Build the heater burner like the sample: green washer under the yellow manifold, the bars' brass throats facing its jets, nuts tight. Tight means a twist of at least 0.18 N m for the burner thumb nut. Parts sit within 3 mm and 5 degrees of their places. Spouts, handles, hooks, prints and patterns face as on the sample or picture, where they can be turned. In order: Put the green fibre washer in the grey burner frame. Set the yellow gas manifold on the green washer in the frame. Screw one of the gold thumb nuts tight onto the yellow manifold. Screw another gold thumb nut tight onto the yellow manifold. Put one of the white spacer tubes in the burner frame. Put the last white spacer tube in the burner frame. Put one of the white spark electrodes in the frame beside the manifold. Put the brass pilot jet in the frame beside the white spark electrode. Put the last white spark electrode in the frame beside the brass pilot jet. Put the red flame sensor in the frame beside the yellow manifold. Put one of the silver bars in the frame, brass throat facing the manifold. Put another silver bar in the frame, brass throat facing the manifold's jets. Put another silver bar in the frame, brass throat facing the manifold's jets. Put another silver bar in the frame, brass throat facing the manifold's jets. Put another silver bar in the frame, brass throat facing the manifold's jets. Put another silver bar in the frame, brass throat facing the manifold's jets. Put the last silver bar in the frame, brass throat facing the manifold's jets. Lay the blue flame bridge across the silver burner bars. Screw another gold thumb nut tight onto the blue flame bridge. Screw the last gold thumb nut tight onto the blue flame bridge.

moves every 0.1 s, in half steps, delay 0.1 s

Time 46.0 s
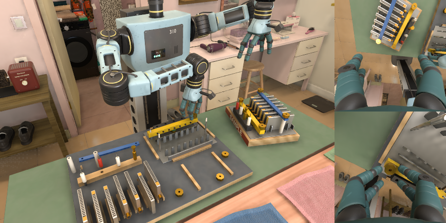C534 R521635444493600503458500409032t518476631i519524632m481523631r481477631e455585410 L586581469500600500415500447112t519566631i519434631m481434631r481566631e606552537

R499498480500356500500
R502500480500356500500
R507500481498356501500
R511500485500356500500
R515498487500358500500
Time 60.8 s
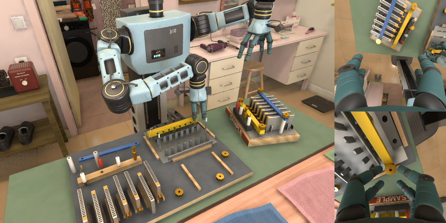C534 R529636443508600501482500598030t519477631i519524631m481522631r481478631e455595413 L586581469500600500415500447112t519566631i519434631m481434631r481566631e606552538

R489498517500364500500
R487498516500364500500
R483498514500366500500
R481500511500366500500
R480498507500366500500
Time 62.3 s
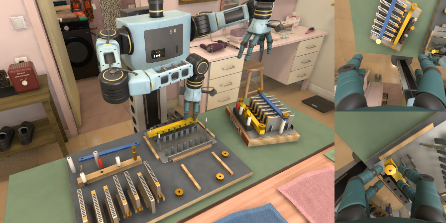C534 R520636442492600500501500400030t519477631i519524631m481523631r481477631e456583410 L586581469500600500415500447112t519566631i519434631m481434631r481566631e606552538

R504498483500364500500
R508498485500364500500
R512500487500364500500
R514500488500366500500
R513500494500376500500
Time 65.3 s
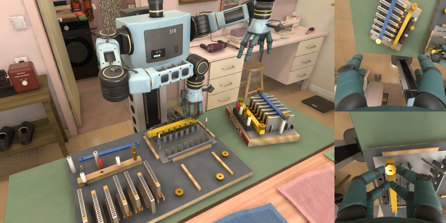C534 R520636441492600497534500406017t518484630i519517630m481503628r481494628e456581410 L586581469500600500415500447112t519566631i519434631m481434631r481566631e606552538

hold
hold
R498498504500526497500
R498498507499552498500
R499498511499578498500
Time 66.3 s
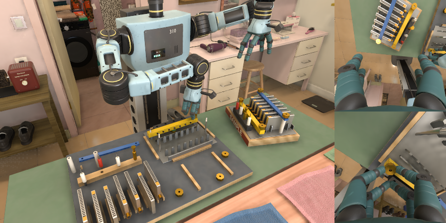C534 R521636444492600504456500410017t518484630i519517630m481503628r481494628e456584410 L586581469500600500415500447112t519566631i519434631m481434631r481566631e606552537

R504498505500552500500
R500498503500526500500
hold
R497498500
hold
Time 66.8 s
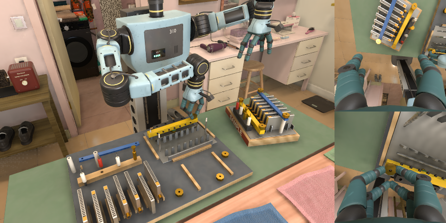C534 R522636445493600505432499427016t518484629i519517630m481503628r481494628e456587411 L586581469500600500415500447112t519566631i519434631m481434631r481566631e606552538

R497498500500504500500
R500498503500522500500
R503498503500544500500
R504498505499564498500
R507498505499576498500
R507498505499576498500
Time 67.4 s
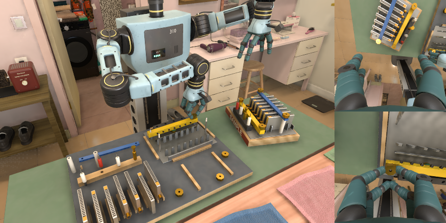C534 R523636446495600507415499447016t518485629i519517630m481503628r481494628e456587411 L586581469500600500415500447112t519566631i519434631m481434631r481566631e606552538

R507498502500568500500
R504498502502544499500
Rt501527486i499460472
R498498501499508498500
hold
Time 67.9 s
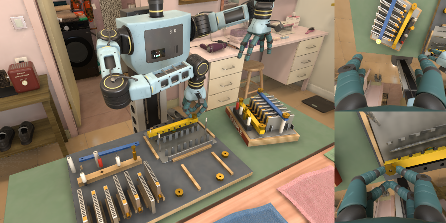C534 R524636446498600508402500481017t517484630i519517630m481503628r481494628e455589412 L586581468500600500415500447112t519566631i519434631m481434631r481566631e606552538

hold
R497498503500502500500
R498498501500508500500
R501498502500538500500
R506498500500566500500i499459472
R506498500500560500500i499460472
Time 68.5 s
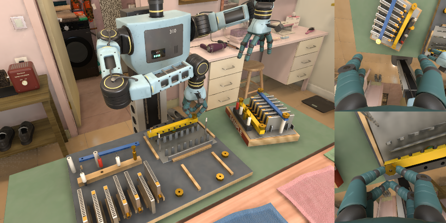C534 R525636446499600508400500492017t517484630i519517630m481503628r481494628e455590412 L586581468500600500415500447112t519566631i519434631m481434631r481566631e606552538

R503498500500536500500i499460472
Ri498459472
Ri498459472
Ri498459472
Rt501521490i498467481m500474481r500526482
R496498501500492500500t501508497i499488495m500490495r500510495
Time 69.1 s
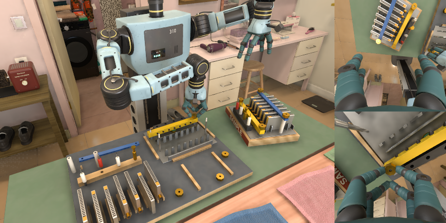C534 R526636446501600508401500513017t517484630i519517630m481504628r481494628e456590412 L586581468500600500415500447112t519566631i519434631m481434631r481566631e606552538

R496498501500482500500t500499500i500501500m500501500r500499500
R496498501500482500500t500497500i500503500m500503500r500497500
Rt500495500i500505500m500505500r500495500
Rt501493500i500506500m500514501r500489501
Rt501495501i500506501m500514502r500488502
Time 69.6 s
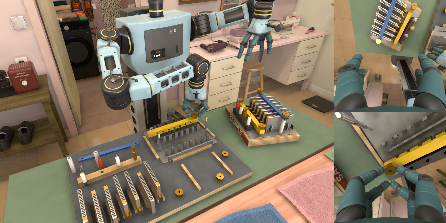C534 R525636446500600508400499504026t517480630i519522630m481508628r481490628e456590412 L586581469500600500415500447112t519566631i519434631m481434631r481566631e606552538

Rt501499501i500501501m500512502r500490502
R496500501499498498500m500507502r500493502
R493500501499476498500t501501500i500498500m500504501r500496501
R488500502499456498500
R491498502502456499500
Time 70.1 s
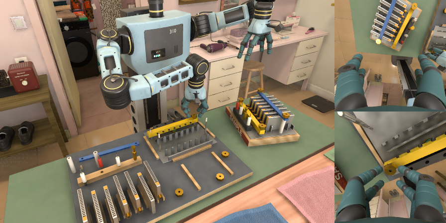C534 R525636446499600508400500492031t518477631i519524631m481522631r481478631e455589412 L586581469500600500415500447112t519566631i519434631m481434631r481566631e606552538

Rm500501500
R501498502500522500500
R506498500500566500500
R512498498500606500500
R515498496500626500500
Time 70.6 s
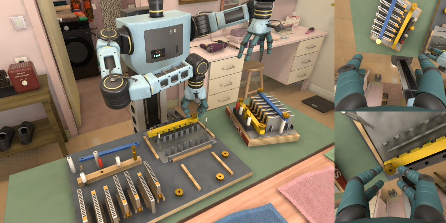C534 R525636446501600508401500514030t519477631i519524631m481523631r481477631e455590412 L586581469500600500415500447112t519566631i519434631m481434631r481566631e606552538

R516498491500638500500
R514500488500640500500
R510500487500630500500
R505502488499612498500t500504500i500495500m500495500r500505500
R501500492499572498500
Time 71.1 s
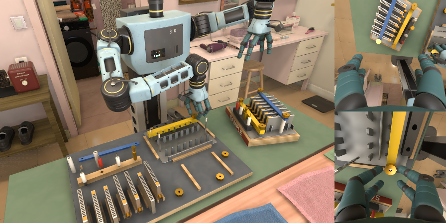C534 R529636444507600504450500586030t519477631i519524631m481523631r481477631e455593413 L586581469500600500415500447112t519566631i519434631m481434631r481566631e606552538

R500500497499532498500t500504500m500495500
R497500500500506500500t500504500i500495500m500495500r500505500
Rt500504500i500500501m500495500r500505500
Rt500499500i500501500m500495500r500505500
Rm500495500r500505500
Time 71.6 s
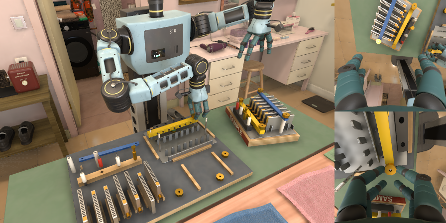C534 R529636443508600502470501595021t519482631i519520632m481515631r481485631e455594413 L586581469500600500415500447112t519566631i519434631m481434631r481566631e606552538

Ri500500499m500495500r500505500
Rt500512496i500481493m500485493r500515493
R498498501500502500500t500523490i500465483m500471482r500529482
R498498501500504500500t500530484i500456471m500464471r500536471
R497498500500508500500i500458471m500468474r500532474
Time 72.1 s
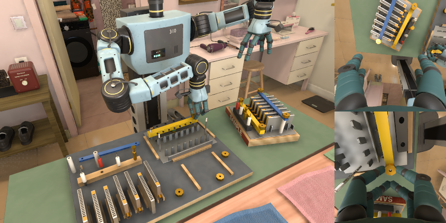C534 R529636443508600502470500595017t519484630i519517631m481505628r481495628e455594413 L586581469500600500415500447112t519566631i519434631m481434631r481566631e606552538

R499498498500514500500i500458471
R499498496500530500500r500531475
R498498494500548500500
R499498493499556498500
R498498494499554498500
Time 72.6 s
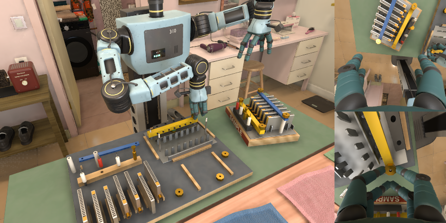C534 R529636442508600500495500600016t518484630i519517630m481505628r481495627e455595414 L586581468500600500415500447112t519566631i519434631m481434631r481566631e606552538

R497498497500536500500
hold
R497498500
hold
hold
R497498497499526498500
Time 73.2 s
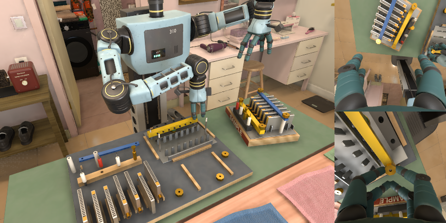C534 R529636442508600499509500600017t517484630i519517631m481505628r481495627e455596414 L586581469500600500415500447112t519566631i519434631m481434631r481566631e606552538

R495498494499546498500
R495498494499544498500
R497498497500526500500
hold
hold
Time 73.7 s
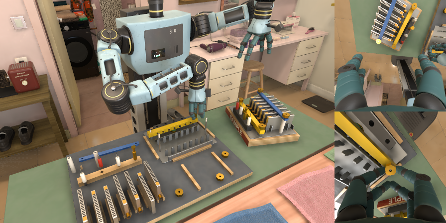C534 R529636441508600497530500595017t517484630i519517631m481505628r481495627e455597414 L586581469500600500415500447112t519566631i519434631m481434631r481566631e606552538

Ri499458471
Rt502522489i499466480m500475482r500525482
Rt501508497i500487495m500491495r500509495
R497496500t500499500i500501500m500501500r500499500
R497492500t500497500i500503500m500503500r500497500
R497490500t500495500i500504500m500505500r500495500
R497480503t501493501i500505500m500512502r500488502e503486495
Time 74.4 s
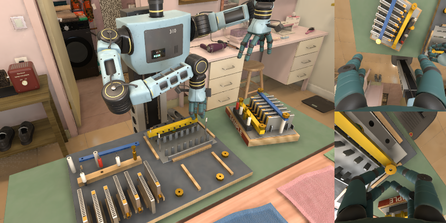C534 R529635440508600497531500595025t517481630i519522631m481508628r481492628e455596414 L586581468500600500415500447112t519566631i519434631m481434631r481566631e606552538

R497466503t501495501i500505500m500513503r500487503e507470489
R498440501t501498500i500501500m500511502r500489502e510450484
R499418496500496500500t501501500i500499500m500507501r500493501e512428480
R509412479500480500500t501501500r500496501e512410480
R522420458500458503500e510414484
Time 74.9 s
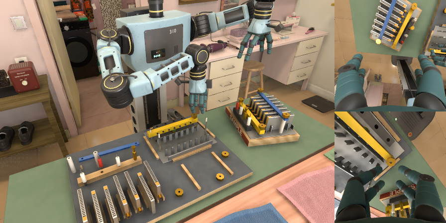C534 R529624440508600497530501595031t518477631i519524631m481521631r481479630e457589412 L586581468500600500415500447112t519566631i519434631m481434631r481566631e606552538

R538450427500430503500e516442494
R548482402501406504500m500501500r500499500
R554506384501390502500
R555514376500382500500
R552516375500382497500
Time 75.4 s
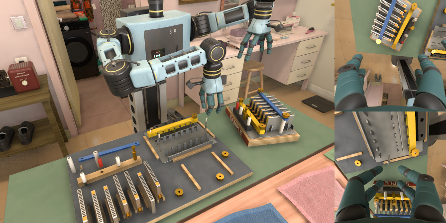C534 R541617419505600504461499592030t519477631i519524631m481523631r481477631e462576411 L586581468500600500415500447112t519566631i519434631m481434631r481566631e606552538

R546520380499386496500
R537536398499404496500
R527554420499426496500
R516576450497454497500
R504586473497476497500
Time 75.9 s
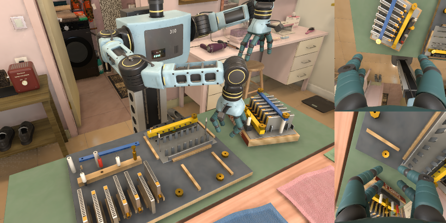C534 R549624400503600508414499550030t519477631i519524631m481523631r481477631e472575415 L586581469500600500415500447112t519566631i519434631m481434631r481566631e606552538

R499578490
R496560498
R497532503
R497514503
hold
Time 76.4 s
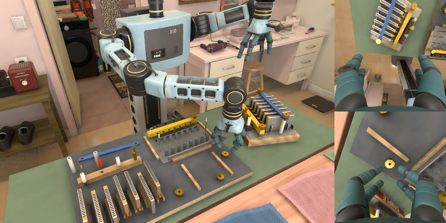C534 R550637397504600508410500544030t519477631i519524631m481523631r481477631e474581417 L586581469500600500415500447112t519566631i519434631m481434631r481566631e606552538

hold
hold
R496486501
R499474496
R512476477500508500500
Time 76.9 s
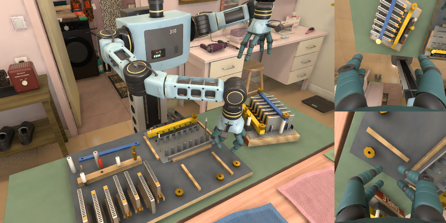C534 R550637397504600507410500545030t519477631i519524631m481523631r481477631e474580417 L586581468500600500415500447112t519566631i519434631m481434631r481566631e606552538

R525490461500514500500
R523508462500514500500
R513520476497510500500
R502518490
hold
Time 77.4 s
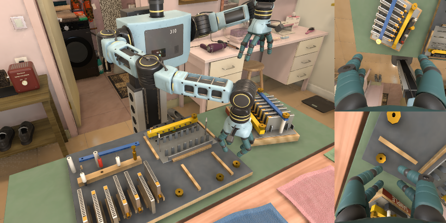C534 R554637391504600507414500551030t519477631i519524631m481523631r481477631e484578424 L587581469500600500415500447112t519566631i519434631m481434631r481566631e606552538

hold
R496500501500500500500
hold
hold
hold
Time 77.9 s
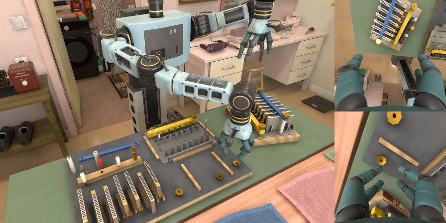C534 R554638391504600507414500552030t519477631i519524631m481523631r481477631e485578424 L586581469500600500415500447112t519566631i519434631m481434631r481566631e606552538

R496486501
R496476501499506498500
R500468497497526497500
R505468493497552497500
R508478485498580494500
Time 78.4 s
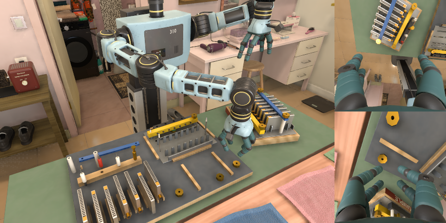C534 R555633390506600505422502563030t519477631i519524631m481523631r481477631e484576423 L586581469500600500415500447112t519566631i519434631m481434631r481566631e606552538

R510492481496600493500
R511502475497610487500
R508504475498614486500
R504504473501614483500
R501504473503614482500
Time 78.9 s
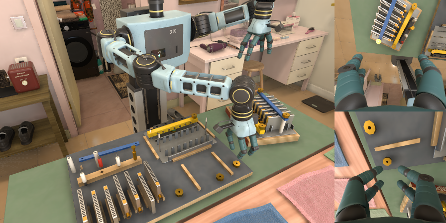C534 R558633385514599496482506598030t519477631i519524631m481523631r481477631e482576422 L586581469500600500415500447112t519566631i519434631m481434631r481566631e606552538

R499506474503604479500
R498508478505592481500
R496514485503562485500
R495520494504536492500
hold
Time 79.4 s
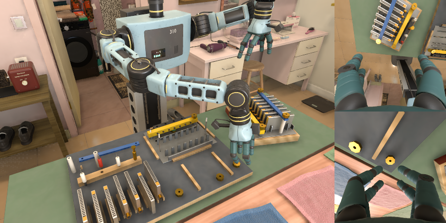C534 R559636380521597487550501587030t519477631i519524631m481523631r481477631e477579419 L586581469500600500415500447112t519566631i519434631m481434631r481566631e606552538

R496508501
hold
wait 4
R495498504
hold
hold
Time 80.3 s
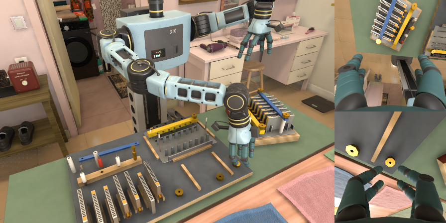C534 R559637380521597487551500586030t519477631i519524631m481523631r481477631e477580419 L586581469500600500415500447112t519566631i519434631m481434631r481566631e606552538

hold
R496508501
R496518501
R496526501
R496528501
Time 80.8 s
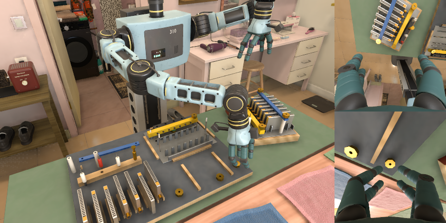C534 R558639380521597487551500586030t519477631i519524631m481523631r481477631e477581419 L586581469500600500415500447112t519566631i519434631m481434631r481566631e606552538

R496526501
R497520503499502498500t500505500i500494500m500495500r500506500
R497512503t500501500i500497500m500498500r500502500
Rt500505499i500491498m500492498r500509498
R496502501t500505500i500495500m500496500r500505500
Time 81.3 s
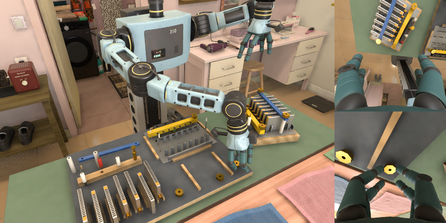C534 R558644380521597487552500585024t519480631i519519631m481520630r481481631e477583420 L586581469500600500415500447112t519566631i519434631m481434631r481566631e606552538

Rt500504500
Rt500498500i500502500m500498501r500503501
Ri500501500m500497501
Rt500503500i500496499m500499500r500502500
Rt500509498i500488496m500492497r500508496
R496496501t500513496i500481493m500486493r500515493
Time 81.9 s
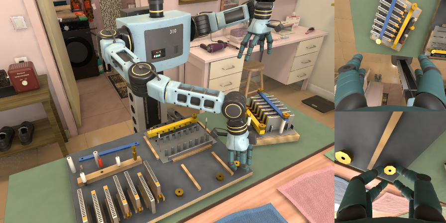C534 R558644380521597487552500585021t519481631i519518631m481515631r481486631e477583420 L586581468500600500415500447112t519566631i519434631m481434631r481566631e606552538

R496490501t500513495i500479491m500484492r500516492
R497476503t500513495m500488495
R495460504500498500500m500491496r500508496
R491436508498488501500
R483422514494472505500i500479491
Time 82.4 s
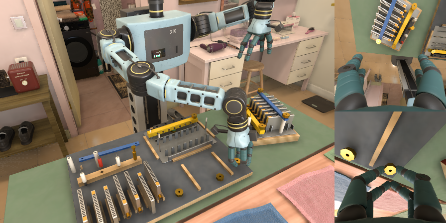C534 R558638380521597487550501586018t519483630i519517631m481507627r481495627e476581418 L586581469500600500415500447112t519566631i519434631m481434631r481566631e606552538

R469428529486440512500
R452446543480408520500
R437468553477386525500
R430482559476376528500
R424490559476372528500
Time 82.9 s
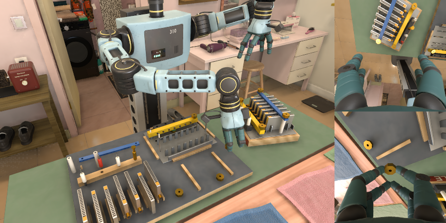C534 R548627388518597485487518598018t519483630i519517631m481507627r481495627e463576411 L586581469500600500415500447112t519566631i519434631m481434631r481566631e606552538

R421492558478370529500
R419494555479370531500
R414494554482370531500
R412494551483370533500
R408492546483370533500
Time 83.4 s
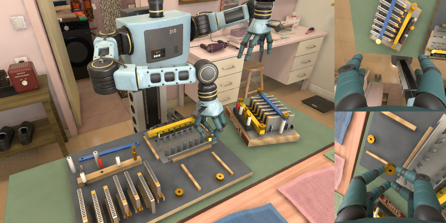C534 R533626398513598483415520548018t519483630i519517631m481507627r481495627e450573408 L586581468500600500415500447112t519566631i519434631m481434631r481566631e606552538

R410492542486370533500
R409490538487372534500
R411488533490372535500
R411486531490370535500
R413484526493370535500
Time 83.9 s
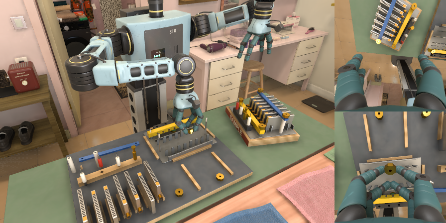C534 R513623406507598481411498455018t519483630i519517631m481507627r481495627e435570407 L586581468500600500415500447112t519566631i519434631m481434631r481566631e606552538

R416486524493370535500
R420484520494370536500
R425484519497370537500
R429482518498370538500
R432482518498372538500
